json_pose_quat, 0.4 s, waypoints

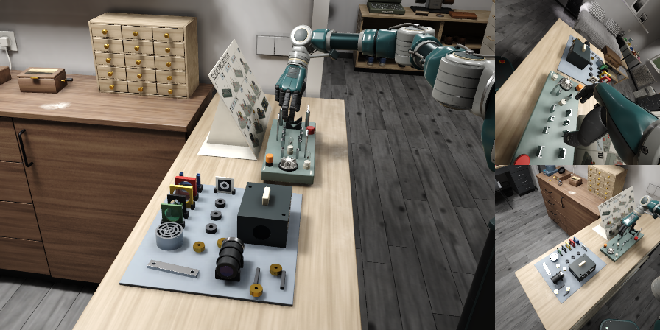R 71 -656 147, 1 0 -100, 85 52 1, 74, tips 14 3 124, 24 91 125, 7 91 125, -10 40 66, -21 39 60. Base. Camera 969 303 695, -53 -69 -49, -80 60 2
{"arm": {"position": [0.071, -0.656, 0.147], "rotation": [0.004, 0.490, 0.872, 0.002], "gripper": 0.074, "thumb": [0.014, 0.003, 0.124], "index": [0.024, 0.091, 0.125], "middle": [0.007, 0.091, 0.125], "ring": [-0.010, 0.040, 0.066], "little": [-0.021, 0.039, 0.060]}, "base": [0.000, 0.000, 0.000]}

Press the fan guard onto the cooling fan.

{"arm": {"position": [0.220, -0.629, 0.149], "rotation": [0.008, 0.582, 0.813, 0.003], "thumb": [0.015, 0.003, 0.124], "index": [0.024, 0.092, 0.125]}}
